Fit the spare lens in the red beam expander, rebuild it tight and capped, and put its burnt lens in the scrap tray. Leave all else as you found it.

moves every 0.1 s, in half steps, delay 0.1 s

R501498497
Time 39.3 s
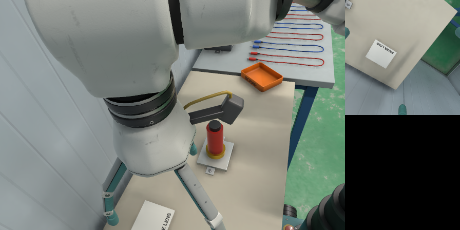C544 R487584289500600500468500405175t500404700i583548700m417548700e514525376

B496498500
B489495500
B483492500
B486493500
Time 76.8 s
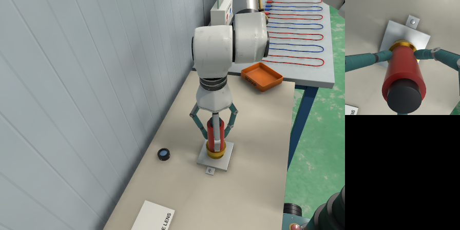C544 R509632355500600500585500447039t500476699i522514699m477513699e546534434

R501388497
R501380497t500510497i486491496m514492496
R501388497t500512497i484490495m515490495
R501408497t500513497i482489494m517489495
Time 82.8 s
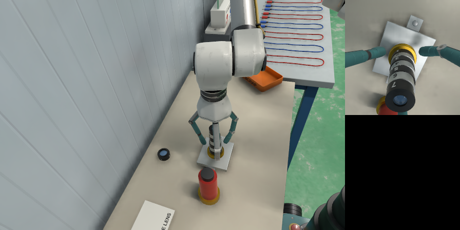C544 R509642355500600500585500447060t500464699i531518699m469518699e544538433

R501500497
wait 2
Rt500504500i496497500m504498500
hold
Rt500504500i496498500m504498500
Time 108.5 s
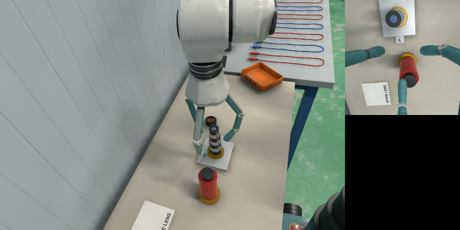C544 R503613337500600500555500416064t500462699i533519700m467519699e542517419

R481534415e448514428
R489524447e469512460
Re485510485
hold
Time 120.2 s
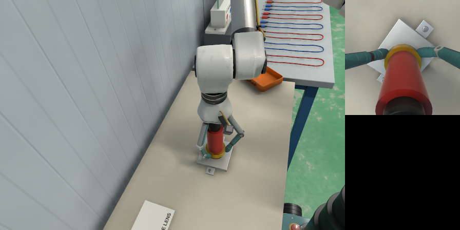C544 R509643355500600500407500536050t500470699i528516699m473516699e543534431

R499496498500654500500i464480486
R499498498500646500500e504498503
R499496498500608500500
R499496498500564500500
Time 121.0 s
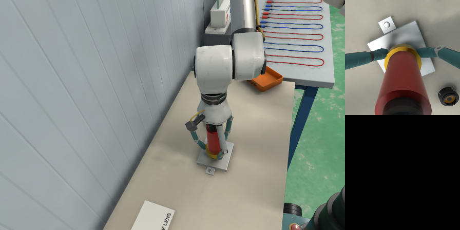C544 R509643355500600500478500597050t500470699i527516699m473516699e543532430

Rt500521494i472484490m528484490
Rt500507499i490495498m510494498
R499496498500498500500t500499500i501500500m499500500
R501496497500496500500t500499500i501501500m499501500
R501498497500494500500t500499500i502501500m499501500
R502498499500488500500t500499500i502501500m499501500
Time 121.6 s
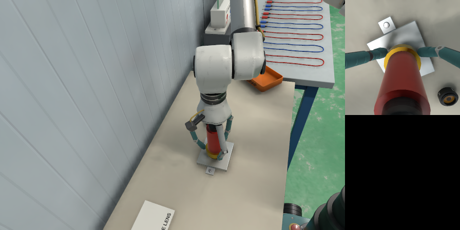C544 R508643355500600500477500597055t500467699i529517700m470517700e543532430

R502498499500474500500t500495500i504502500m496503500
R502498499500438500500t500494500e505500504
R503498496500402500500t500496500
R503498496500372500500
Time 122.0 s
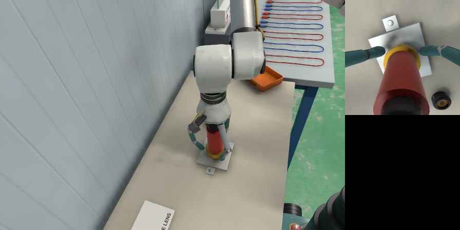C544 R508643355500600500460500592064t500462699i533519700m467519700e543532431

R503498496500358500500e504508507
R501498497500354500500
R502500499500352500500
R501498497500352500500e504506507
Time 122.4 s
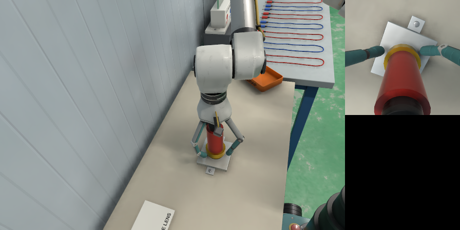C544 R509643355500600500413500550065t500461699i533519699m466520700e543533431

R502498499500350500500
R501498497500350500500
R501498497500350500500e503506505
R501498497500352500500
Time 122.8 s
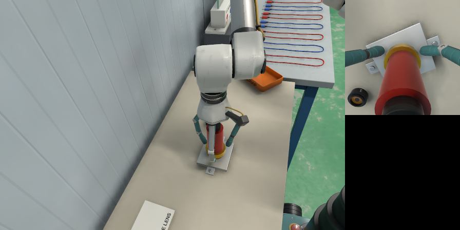C544 R509643355500600500406500465065t500461699i533519699m466520700e544534432

R501498497501352502500
R501498497501350502500e503504505
R501498497501350502500
R501498497500350500500
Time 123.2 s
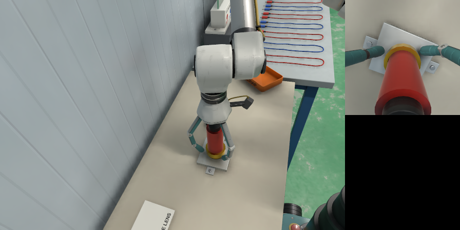C544 R508643355500600500459500409065t500461699i533519699m466520700e544535432

R503498496502350499500
R501498497502352499500e500510504
R502498499500352500500e504502503
R501498497500352500500
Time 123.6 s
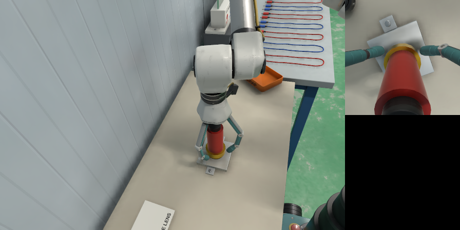C544 R509643355500600500536500407065t500461699i533519699m466520700e543536432

R501498497500350500500
R501498497501350502500e503506505
R501498497501350502500
R501498497500350500500
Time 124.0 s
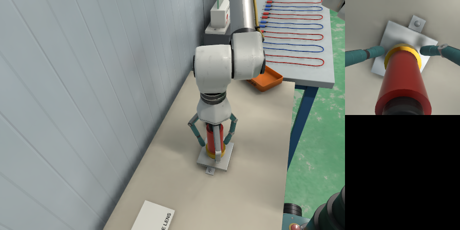C544 R508643355500600500587500451065t500461699i533519699m466520700e543537433

R502498499500350500500e504508507
R502498499500352500500
R501498497500352500500e503506505
R503500496500352500500
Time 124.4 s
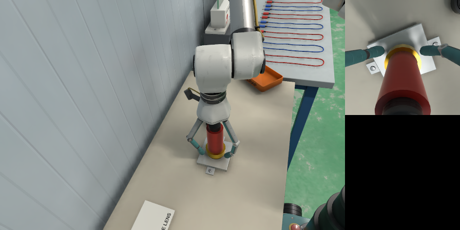C544 R508643355500600500593500536065t500461699i533519699m466520700e543538433

R501500497500358500500e503506505
R501498497500394500500
hold
R501498497500472500500
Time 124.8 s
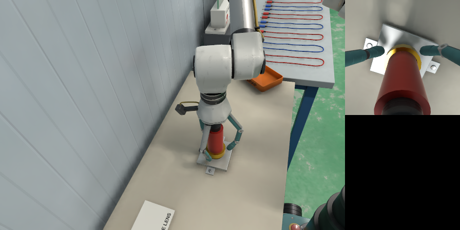C544 R508643355500600500549500587065t500461699i533519699m466520700e543538433

R501498497
hold
hold
Rt500502501i498499500m502498500
R502498499501502502500t500508501i496498500m504497500
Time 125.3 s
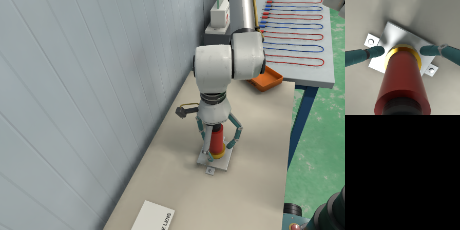C544 R508643355500600500542500591065t500461699i533519699m466520700e543538433

R502498499501504502500t500505500i496498500m504497500
R502498499500508500500t500506500i496497500m505498500
R501498497500514500500t500501500i496497500m505498500
R501498497500528500500i499499500m501499500
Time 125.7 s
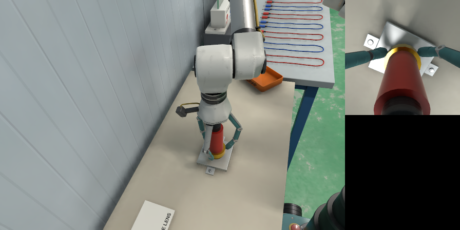C544 R509643355500600500544500590055t500467700i529516700m470517700e543538433

R501498497500562500500t500517495i480489494m519488494e503500501
R501498497500600500500t500532489i462479485m537478485
R501498497500628500500t500538486i453474479m546473479e503496501
R502498499500642500500t500535487i455475480m544473480
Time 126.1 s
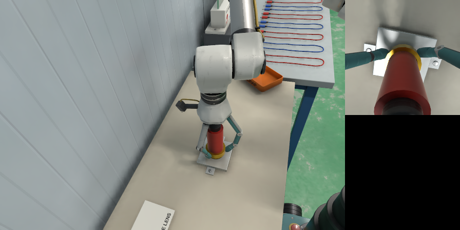C544 R508643355500600500572500570050t500470698i527516699m472517699e543538433

R504498498500648500500t500534489i456475481m543473481e504490500
R504498498500650500500t500533489i457475481m542474481
R504496498500650500500
R503496496500650500500
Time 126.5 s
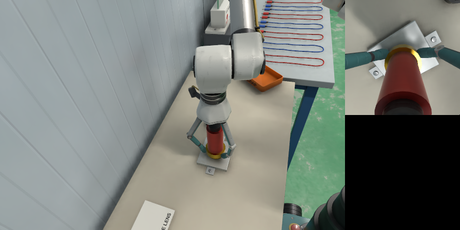C544 R508643355500600500600500500050t500470698i527516699m472516699e543537433

R503496496500650500500e503496501
R503496496500650500500
R503496496500650500500
R503498496501650502500e502494499
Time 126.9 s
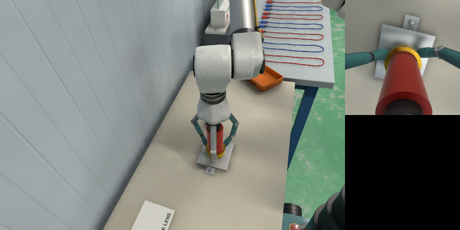C544 R508643355500600500570500429050t500470698i527516699m473516699e544537433

R502496495501650502500
R502496495500650500500
R502496495500650500500e502496499
R500496496500650500500
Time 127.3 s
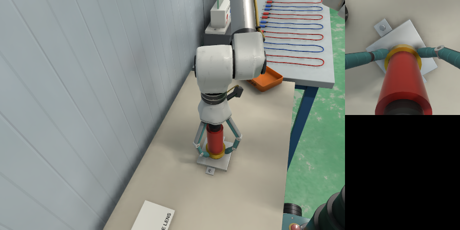C544 R509643355500600500499500400050t500470698i527516699m472516699e544536432

R500496496500650500500i456476481m542473481e502494499
R500496496500652500500
R500498496500652500500e502494499
R500498496500652500500
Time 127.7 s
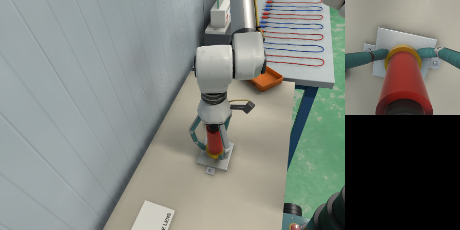C544 R509643355500600500435500424050t500470698i527516699m472516699e543535432

R498496496500650500500
R498496496500650500500e504492500
R499496498500650500500
R499496498500650500500
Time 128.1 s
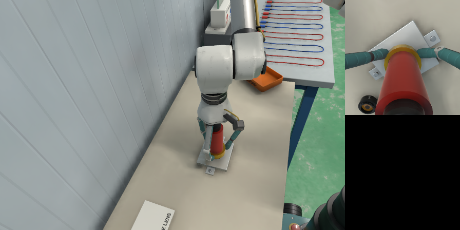C544 R509643355500600500400500503050t500470698i527516699m472516699e543535432

R499496498500650500500e504492500
R499496498500650500500
R499498498500650500500
R500498500500644500500e504496503
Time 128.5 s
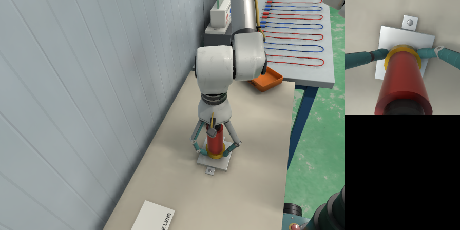C544 R509643355500600500432500573050t500470698i527516699m472516699e543533431

R500496500500608500500
hold
R502496499m544475481
hold
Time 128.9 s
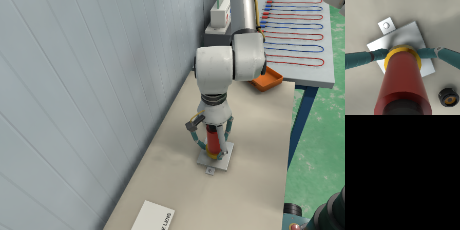C544 R508644355500600500480500598050t500470698i526516699m472516699e543533431

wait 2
Rt500525493i467481487m534480487
R502496499500498500500t500509498i488493497m512493497
R502496499500496500500t500499500i501500500m499500500
R502498499500494500500t500499500i501501500m499501500
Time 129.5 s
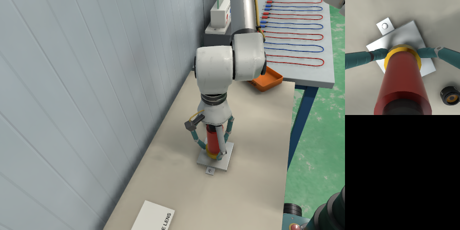C544 R508644355500600500482500598051t500469698i527516699m472516699e543533431

R502498499500488500500t500499500i501501500m499501500
R501498497500474500500t500499500i501501500m499501500
R501498497500438500500t500497500i503502500m497502500
R501498497500400500500e502506504
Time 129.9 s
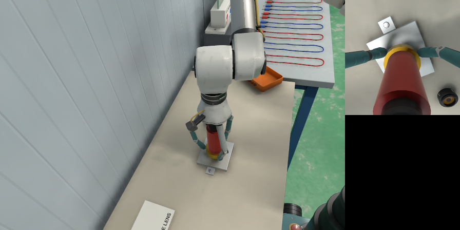C544 R508643355500600500474500597056t500466699i529518699m469517699e543533431

R503498496500372500500i503502500
R503498496500358500500t500499500i502501500
R503498496500352500500t500498500e502506504
R501498497500350500500t500498501
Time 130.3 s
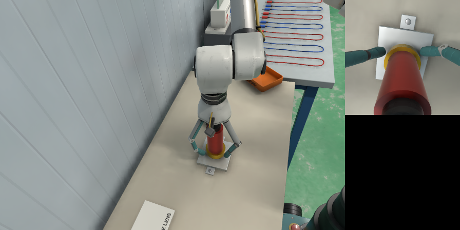C544 R509643355500600500421500562062t500463699i532520699m467518699e543534431

R502498499500350500500
R501498497500350500500e502506504
R502498499501350502500
R501498497501348502500
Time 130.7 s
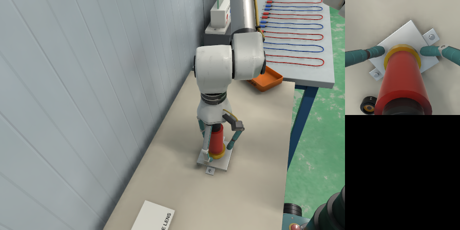C544 R509643355500600499400500497064t500462700i533520699m467518699e544535432

R501498497501348502500e502506504
R501498497502350499500
R501498497502350499500
R501498497502350499500e500508504
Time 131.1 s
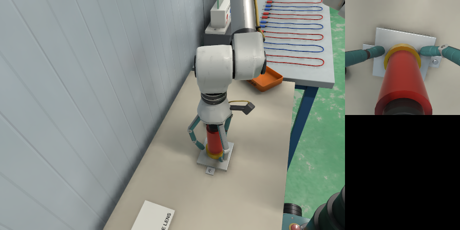C544 R508643355500600500440500420064t500462700i533520699m467518699e544535432

R501498497500350500500
R501498497500350500500e503504505
R501498497500350500500
R501498497500348500500e505500504
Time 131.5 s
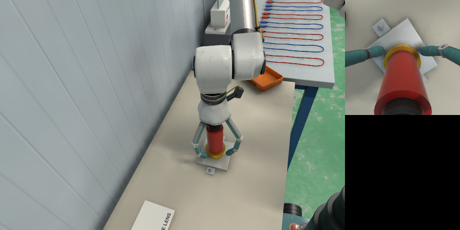C544 R508643355500600500505500400064t500462700i533520699m467518699e543537432

R501498497500348500500
R502498499501348502500
R502498499501350502500e505502504
R504498498501350502500
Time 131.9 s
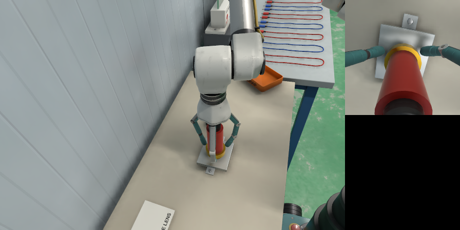C544 R508643355500600500581500442064t500462700i533520699m467518699e543537433

R501498497500350500500
R501498497500350500500e503506505
R501498497500350500500
R501498497500350500500
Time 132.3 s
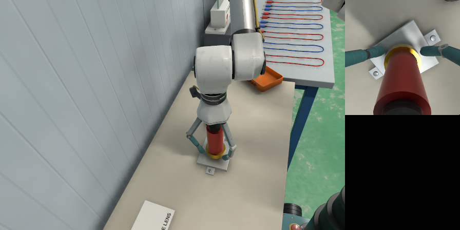C544 R508643355500600500599500517064t500462700i533520699m467518699e543538433

R503498496500350500500e502506504
R501498497500356500500
R501498497500392500500
hold
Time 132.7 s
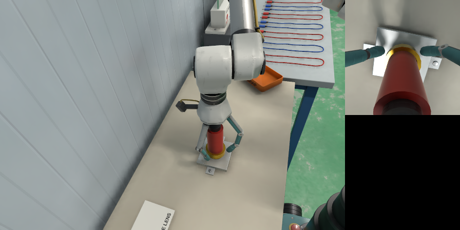C544 R508643355500600500565500576064t500462700i533520699m467518699e543538433

hold
hold
hold
hold
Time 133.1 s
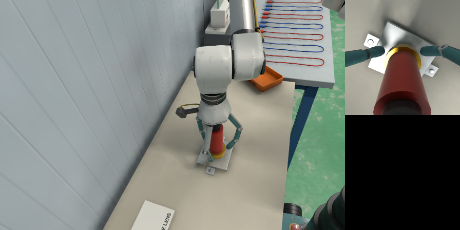C544 R508643355500600500542500591064t500462700i533520699m467518699e543539433

Rt500503500i498498500m502499500
R501498497500502500500t500505500i496497500m504498500
R501498497500504500500t500505500
R501498497500508500500t500505500i496498500m504498500
R502498499500514500500t500501500i500500501m501500500
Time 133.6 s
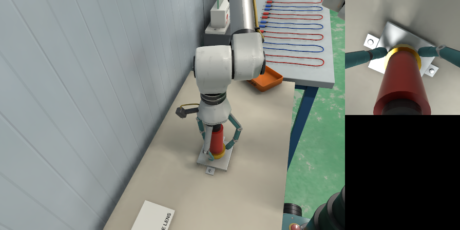C544 R508643355500600500543500590056t500466700i530517699m470517699e543539433

R502498499500528500500t500516496i481489495m520489495
R502498499501562502500t500531490i461478485m539477485e503498501
R501498497501600502500t500543483i448470474m551470475
R501498497500628500500t500541485i450472476m549471476e504490498
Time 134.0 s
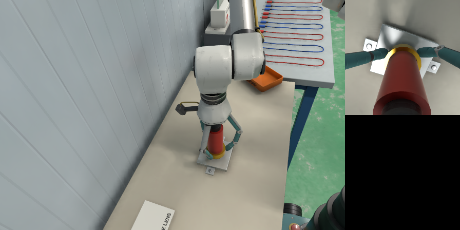C544 R508644355500600500559500581051t500469699i528516699m472516699e543539433

R502498499500642500500t500538486i452472477m548471477
R504496498500648500500t500537487i453473478m546471478
R504496498500650500500t500536487m545472479
R504496498500650500500e503498501
